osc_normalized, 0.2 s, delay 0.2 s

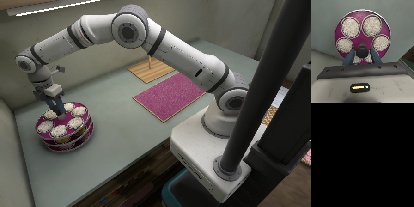R 510 522 971, 0 1 -100, -86 -52 -1, 47. Base. Camera -183 499 1469, 61 -42 -67, -60 -80 -4

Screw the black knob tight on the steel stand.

[0.000, -0.001, 0.001, -0.006, 0.000, 0.320, 0.14, 0.000, 0.000, 0.000]
